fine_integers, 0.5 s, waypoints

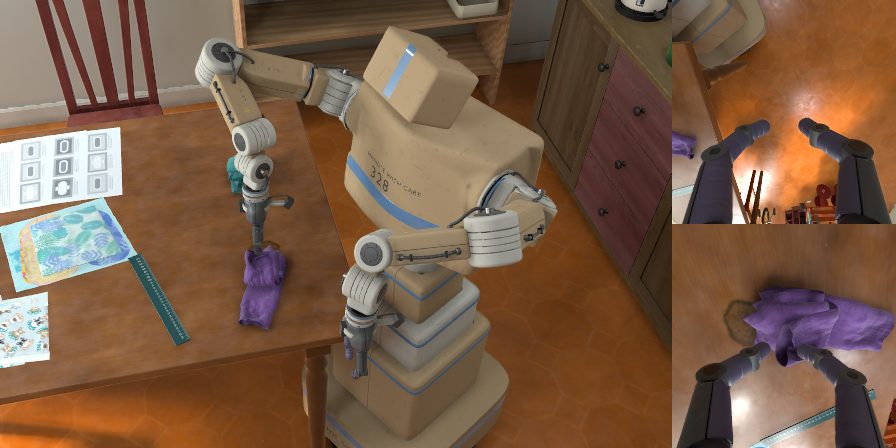R 334 -238 853, 7 8 -99, 67 73 11, 28, tips 0 -23 146, 0 22 146. L 449 205 936, 8 -3 -100, 49 87 1, 30, tips 0 24 146, 0 -23 147. Base. Camera 1100 829 2265, -48 -50 -72, -73 69 1
33356,-23798,85336,11272,28871,1530,2808,0,-2274,14604,0,2194,14631,44898,20478,93633,7722,29630,-121,3024,0,2392,14605,0,-2292,14674,0,0,0

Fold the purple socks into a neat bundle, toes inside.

33588,-23743,82358,11297,28696,1847,2804,0,-2309,14601,0,2265,14608,44913,20489,93623,7722,29630,-130,3043,0,2401,14604,0,-2390,14699,0,-2,-3
